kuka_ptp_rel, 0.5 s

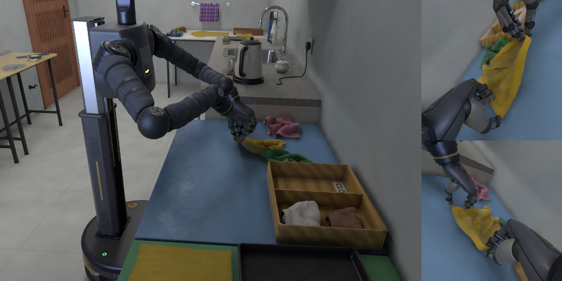R joints 59 47 -75 117 42 -60 42, 507 -100 102, 6 4 -100, 85 52 7, 1, tips 15 36 126, 20 54 127, 4 51 126, -12 47 122, -28 49 110. L joints 45 40 -67 109 33 -59 37, 522 85 43, 6 -3 -100, -86 50 -7, 36, tips 15 -21 124, 21 -72 125, 4 -72 125, -12 -73 121, -28 -75 109. Torso joints 686. Base. Camera 558 -1333 670, -11 89 -43, 99 14 2

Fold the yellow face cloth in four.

R: GRIP(0.0)
L: PTP_REL {A1 -1.87, A2 -1.10, A3 -0.69, A4 -2.07, A5 -2.40, A6 2.03, A7 0.26}
L: GRIP(36.5)
